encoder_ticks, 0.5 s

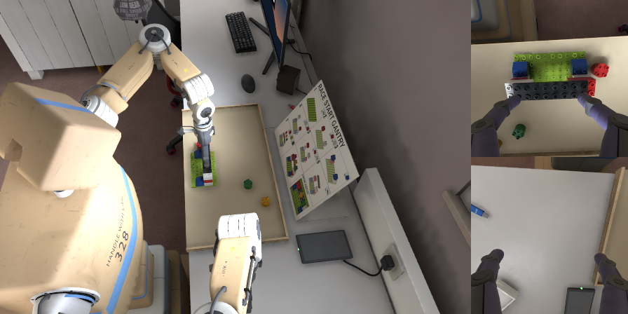R joints 105 12 -99 94 -83 12 82, 390 -123 153, 0 0 -100, 0 100 0, 126, tips 0 -74 146, 0 74 147. L joints 114 57 -119 124 -75 4 63, 318 354 112, 0 0 -100, 2 100 0, 83, tips 0 49 146, 0 -50 148. Torso joints 442. Base. Camera 333 -420 1110, 7 59 -80, 99 -12 -1
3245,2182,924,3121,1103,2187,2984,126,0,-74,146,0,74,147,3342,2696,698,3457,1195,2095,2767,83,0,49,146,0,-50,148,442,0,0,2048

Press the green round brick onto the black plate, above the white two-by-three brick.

3246,2182,925,3121,1102,2188,2984,126,0,-74,146,0,74,147,3286,2484,701,3212,1254,2150,2760,46,0,30,132,0,-33,136,441,0,0,2048
